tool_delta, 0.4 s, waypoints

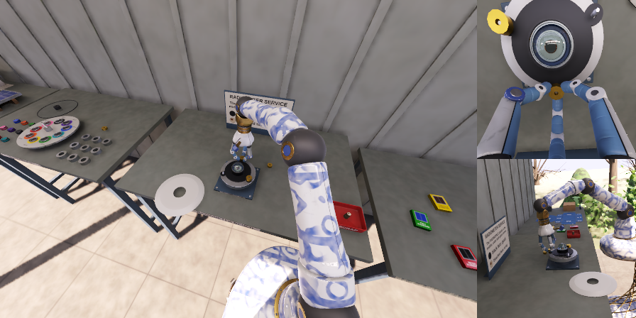R 18 588 538, -3 99 -12, -61 7 79, 17, tips 0 -17 146, 16 7 146, -12 9 145. Base. Head 17 48. Camera 673, 0 74 67, 100 0 0

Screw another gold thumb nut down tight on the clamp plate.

R502500497501499586497t500526485i469486478m525479480 B500500500 E499500
